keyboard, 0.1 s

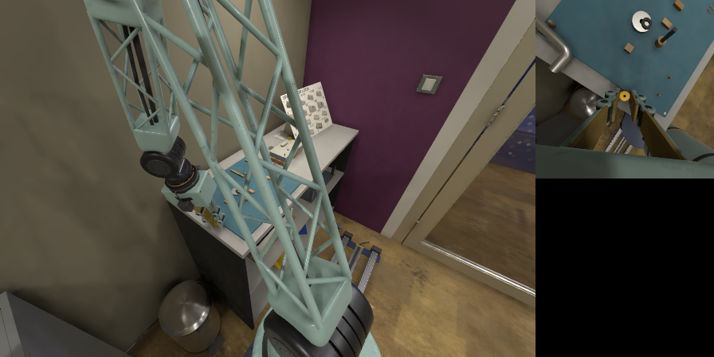R -193 595 482, 17 97 19, 97 -14 -19, 24. Head -53 39. Camera 618, 0 63 77, 100 0 0

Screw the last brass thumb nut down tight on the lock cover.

> r8 x8
